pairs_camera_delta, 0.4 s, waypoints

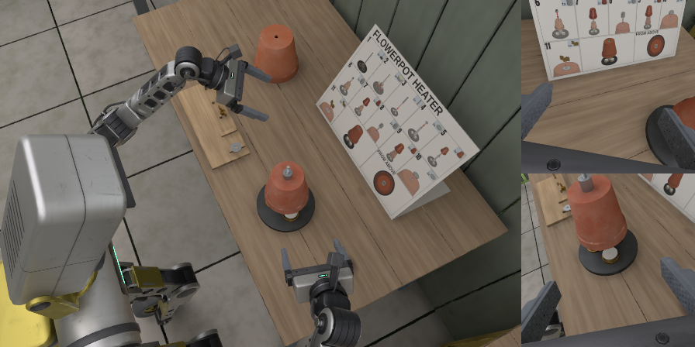R 108 164 898, -12 -47 87, 99 -16 5, 104. L 10 -193 1063, 84 29 45, -7 90 -44, 110. Base. Camera 1079, -3 -44 -90

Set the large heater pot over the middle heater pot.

L: position x=-7 y=-124 z=+80 rotation rx=+0.2 ry=-4.9 rz=-17.0 grip=-1 | base forward=+0 left=+0 turn_left=+0.0
